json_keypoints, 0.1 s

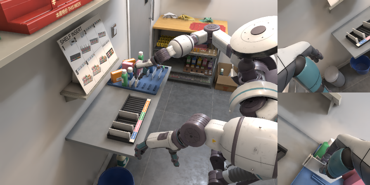R 782 -250 97, 25 3 -97, 96 12 25, 0, tips 21 50 153, 29 68 154, 6 67 155. L 438 506 262, 0 0 -100, -100 0 0, 119, tips 22 14 152, 30 -130 154, 6 -130 154. Base. Camera 342 1014 972, 26 -75 -61, -95 -33 0
{"right": {"points": [752.3, -253.0, 213.2, 772.2, -250.9, 94.4, 791.4, -248.5, 99.4], "thumb": [21.4, 50.0, 153.3], "index": [29.4, 67.9, 154.3], "middle": [6.0, 67.1, 155.2]}, "left": {"points": [438.2, 505.6, 382.4, 368.6, 505.5, 262.5, 507.6, 505.6, 262.4], "thumb": [21.5, 13.7, 151.9], "index": [29.9, -129.7, 153.6], "middle": [5.8, -130.2, 154.5]}, "base": [0.0, 0.0, 0.000]}

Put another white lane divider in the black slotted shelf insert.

{"right": {"points": [748.3, -223.4, 224.7, 765.2, -218.5, 105.5, 783.9, -212.8, 110.1], "thumb": [24.2, 74.7, 143.6], "index": [28.7, 53.8, 148.8], "middle": [6.5, 57.8, 150.9]}, "left": {"points": [438.6, 505.8, 382.1, 369.0, 505.6, 262.2, 508.0, 505.7, 262.1]}, "base": [0.0, -0.1, 0.000]}
